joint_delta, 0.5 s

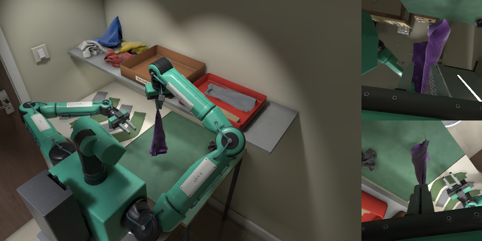R joints 128 17 -77 91 -56 101 31, 437 29 1228, 9 16 -98, -81 58 1, 2. L joints 91 82 -97 122 -12 55 -89, 428 218 982, -9 -98 -17, 100 -9 0, 29. Torso joints 494. Base. Camera -263 -590 1960, 61 44 -66, 60 -80 3

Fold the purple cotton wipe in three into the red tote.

R534497459496509488639498 L527496450534510434481500 T499 B500500500
